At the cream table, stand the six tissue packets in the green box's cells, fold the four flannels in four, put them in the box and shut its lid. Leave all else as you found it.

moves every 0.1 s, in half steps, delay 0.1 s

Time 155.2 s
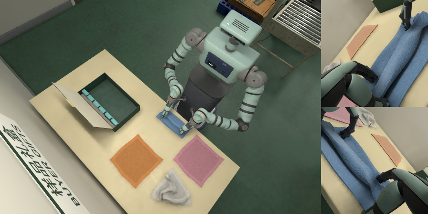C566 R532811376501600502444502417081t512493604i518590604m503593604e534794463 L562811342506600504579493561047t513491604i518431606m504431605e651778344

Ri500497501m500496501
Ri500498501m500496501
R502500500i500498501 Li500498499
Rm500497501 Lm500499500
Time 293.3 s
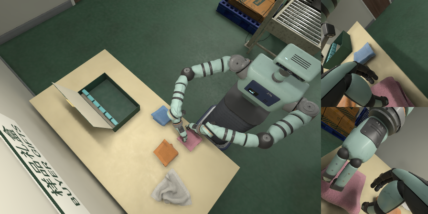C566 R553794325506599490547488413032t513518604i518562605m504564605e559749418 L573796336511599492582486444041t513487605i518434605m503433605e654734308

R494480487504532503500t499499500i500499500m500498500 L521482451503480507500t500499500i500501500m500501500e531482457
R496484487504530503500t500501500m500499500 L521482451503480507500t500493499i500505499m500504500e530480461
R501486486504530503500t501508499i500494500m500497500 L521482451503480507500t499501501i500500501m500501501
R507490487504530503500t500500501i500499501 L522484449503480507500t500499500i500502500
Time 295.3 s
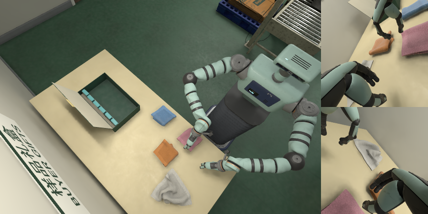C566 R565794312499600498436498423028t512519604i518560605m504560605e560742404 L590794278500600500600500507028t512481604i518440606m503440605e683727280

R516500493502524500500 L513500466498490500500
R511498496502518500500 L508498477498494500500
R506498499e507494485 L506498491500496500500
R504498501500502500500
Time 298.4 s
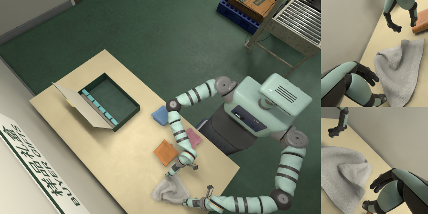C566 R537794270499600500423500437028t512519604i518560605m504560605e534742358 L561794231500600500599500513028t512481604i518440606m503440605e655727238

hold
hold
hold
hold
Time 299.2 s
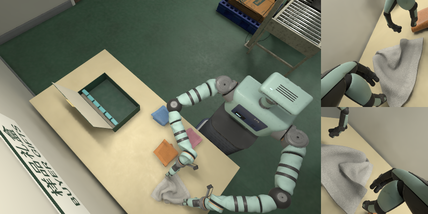C566 R537797270500600500423500437028t512519604i518560605m504560605e535744357 L561796231500600500599500513028t512481604i518440606m503440605e654729238

R509542498 L503542496500494502500
R506538499 L504538499498496502500
R504530501 L504528499
R502522500 L504522503500498500500
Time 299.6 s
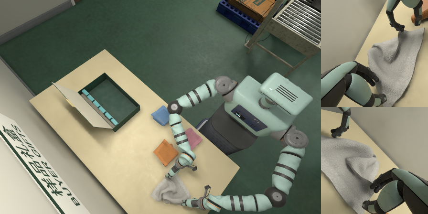C566 R538806269500600500424500435028t512519604i518560605m504560605e537749356 L562806229500600500599500517028t512481604i518440606m503440605e653735240

R502514500 L502514502
R502508502 L502508502
hold
L504498503
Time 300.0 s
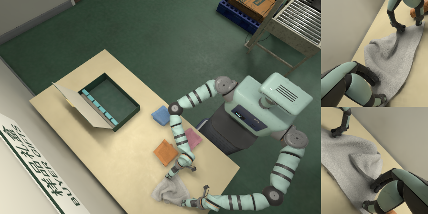C566 R538811269500600500424500435028t512519604i518560605m504560605e538751356 L562810229500600500598500518028t512481604i518440606m503440605e652737241

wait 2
R502498500 L502498502
R502500500
R502500502 L502500502
R502500502
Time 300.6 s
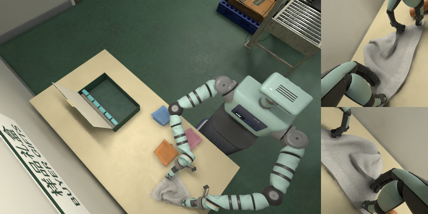C566 R538811269500600500424500435028t512519604i518560605m504560605e538752356 L562811229500600500598500518028t512481604i518440606m503440605e652738241

R502500502 L504498503
L504498503
R502500502 L502500502
L502500502
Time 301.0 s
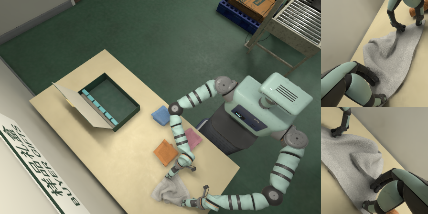C566 R538812269500600500424500435028t512519604i518560605m504560605e538752356 L562811229500600500598500518028t512481604i518440606m503440605e652738241

R502500500t500502500i500498500m500498501 Lt500498500i500502500m500502500
R502502500t500504499i500497499m499500500 L504498503t501494499i500505499m500501500
R500502502t501512497i500492498m500498499 L502500502t501487497i499509498m500503499
Rt502517495i500489497m500495498 L502500502t502483496i499511497m500505499
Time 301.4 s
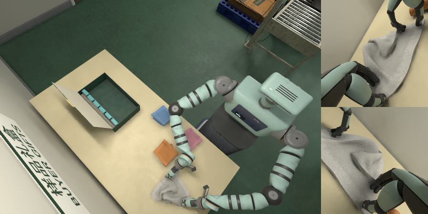C566 R538812269500600500424500435026t512520604i518558605m504559605e539752356 L562812229500600500598500518025t512480604i518442605m504442605e652739241

Rm500496499 L502500502t501488497i500507498m500504499
R502500502t501507498i500495499 L502500502t500496499i500503499
R502500500t500500501i500499501 Lt499501501i500500501
R502500500t499497502i500501501m500500501 L504500503t499504502i500499501m500500501
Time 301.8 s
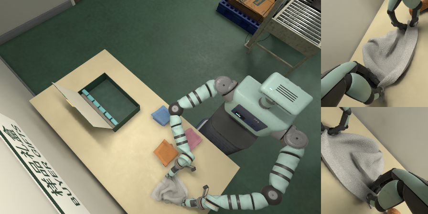C566 R538813269500600500424500435006t514534601i518550603m504555603e539753356 L562812229500600500598500518007t514467601i517450603m504445604e652739241

Rt499496502i500502501m500501501 L504502503t499505502i500498501
R502502502t499496502m500500501 Lm500501501
Rt500496501i500502501
Rt500496501m500500501 Lt500503501i500498501
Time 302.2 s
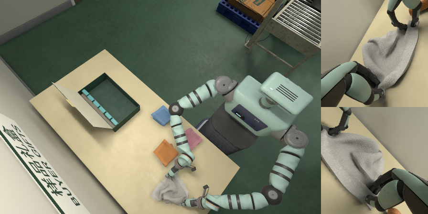C566 R538813269499600500424499435010t513530603i518550604m503555604e539753356 L562812229500600500598500518011t513471603i517449604m504446605e652739241

Ri500502501 Lt500503501
Rt500496501i500503501 Lt500503501m500499501
Rm500499501 Lm500501501
Rt500499501i500501501m500501501 Lt500499500i501500500m500500501
R500502500t500504500i500498500m500499500 Lt500495499i500503500m500502500
Rt501509498i500495499m500497499 Lt501493498i500504499m500502499
R502502502t501512497i500493498m500496499 Lt501492498i500505499m500503499
Rt501514495i500491497m500495499 L502500502t501488496i500508497m500505498
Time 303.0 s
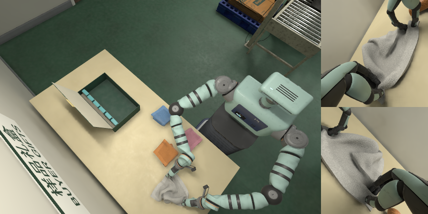C566 R538813269499600500424500435008t513531603i517549604m503554604e539753356 L562812229500600500598500518008t513469603i517450605m504447605e652739241

Rt502515494i499489496m500495499 Lt501486494i500509496m500505498
Rt502519491i499486494m500494498 Lt502480490i499513494m500507497
Rt502520490i499485494m500494498 L504500501t502480490i499514494
Rt503521489i499484493
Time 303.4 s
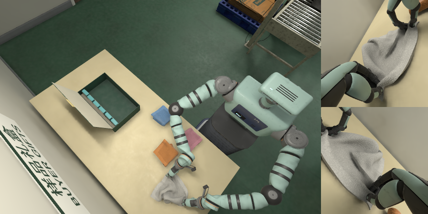C566 R538813269500600500424500435001t513535603i517548604m503549603e539753356 L562812229500600500598500518002t514466602i518452604m503452603e652739241

L502502502t502480490i499515494m500503499
Rt503521489i499484493m501495498 L502502502m500504499
Rt504521489i502483493
Lt502479490i499516493
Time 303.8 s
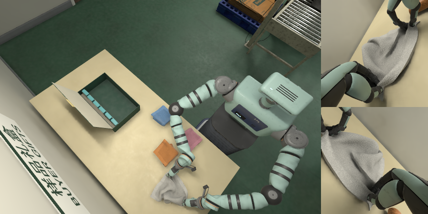C566 R538813269500600500424500435000t512535602i513548604m503548603e539753356 L562813229500600500598500518000t514465602i517451604m503454602e652739241

R500502502t504522489m500495498
hold
Lm501504499
Rm501494498 Li501517493
hold
Lt502479489
Ri503483493 Lt501478489i498517493
